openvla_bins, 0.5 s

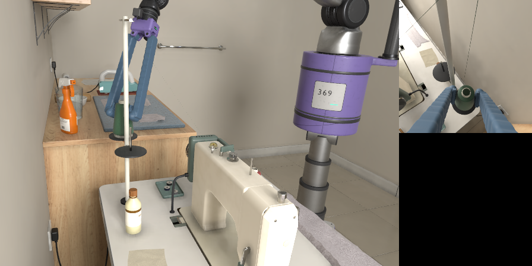R -239 -67 1041, -22 97 -13, -93 -16 33, 53. Camera 550, 5 -95 -31

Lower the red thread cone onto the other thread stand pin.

130 119 129 128 128 128 92
